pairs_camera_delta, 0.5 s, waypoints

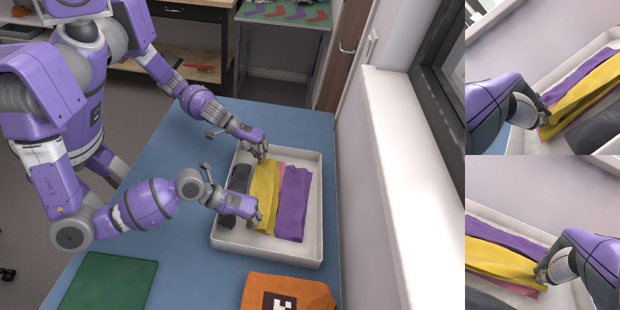R 57 177 845, 34 60 73, 91 -1 -41, 0, tips 12 41 125, 22 50 126, 4 51 127, -13 47 122. L 94 10 1020, 35 76 55, -88 7 48, 0, tips 15 -47 123, 23 -52 126, 5 -44 124, -13 -47 122. Base. Camera 762, 3 -72 -69

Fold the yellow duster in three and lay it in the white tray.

R: position x=-2 y=-1 z=+0 rotation rx=+0.1 ry=-0.4 rz=+0.0 thumb thumb_x=+3 thumb_y=+0 thumb_z=-1 index index_x=-1 index_y=+4 index_z=+0 middle middle_x=+0 middle_y=+3 middle_z=-2 ring ring_x=+0 ring_y=+8 ring_z=+0 | L: position x=-1 y=-1 z=+0 rotation rx=-0.2 ry=-0.5 rz=+0.5 thumb thumb_x=+0 thumb_y=+8 thumb_z=+1 index index_x=-1 index_y=-3 index_z=+0 middle middle_x=+0 middle_y=-11 middle_z=+2 ring ring_x=+1 ring_y=-6 ring_z=-1 | base forward=+0 left=+0 turn_left=+0.0
